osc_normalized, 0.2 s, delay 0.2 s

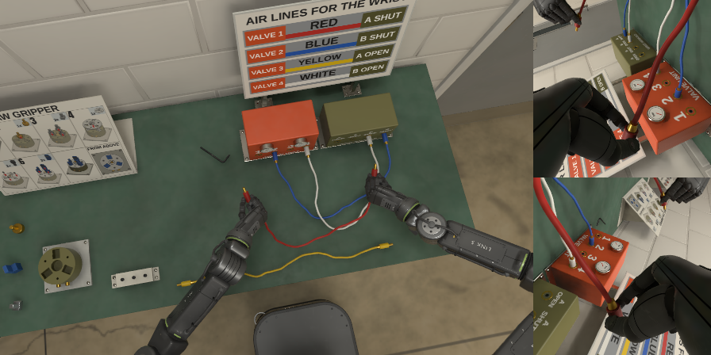R 580 -218 214, 89 -12 -44, 13 99 0, 3, tips 13 28 104, 13 50 106, 6 38 52, -8 36 47, -18 35 42. L 582 122 214, 89 13 -44, -14 99 1, 4, tips 13 -27 104, 13 -50 105, 5 -38 52, -8 -36 47, -18 -35 43. Base. Camera 383 110 1263, 23 -4 -97, -18 -98 0

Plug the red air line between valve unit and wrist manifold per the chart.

[0.127, -0.017, -0.215, 0.002, 0.056, 0.043, 1.00, 0.001, 0.021, -0.013, 0.006, -0.017, -0.009, 0.000, 0.000, 0.000, 0.000, 0.000, 0.000, 0.000, 0.000, 0.000, 0.125, -0.070, -0.217, -0.003, 0.059, -0.048, 1.00, 0.003, -0.034, -0.016, 0.010, 0.034, -0.022, 0.000, 0.000, 0.000, 0.000, 0.000, 0.000, 0.000, 0.000, 0.000, 0.000, 0.000, 0.000]
